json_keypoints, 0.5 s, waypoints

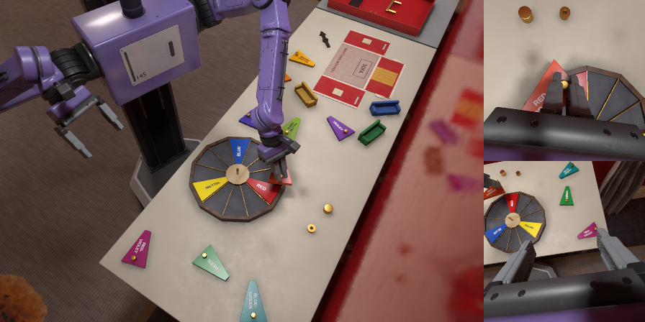R 386 -272 372, 61 19 -77, 36 -93 5, 94. L 625 125 120, 46 -4 -89, -9 -100 0, 12. Base. Camera 979 -298 1029, -43 33 -84, 60 80 0
{"right": {"points": [312.8, -295.6, 463.5, 365.7, -219.3, 368.5, 407.0, -325.4, 374.7]}, "left": {"points": [569.5, 129.7, 226.7, 623.4, 108.8, 120.4, 626.3, 140.7, 120.4]}, "base": [0.0, 0.0, 0.000]}

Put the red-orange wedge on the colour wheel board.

{"right": {"points": [312.8, -295.4, 463.5, 365.8, -219.1, 368.5, 407.1, -325.2, 374.7]}, "left": {"points": [575.2, 29.3, 212.5, 630.3, 43.6, 106.4, 622.1, 61.9, 106.5]}}
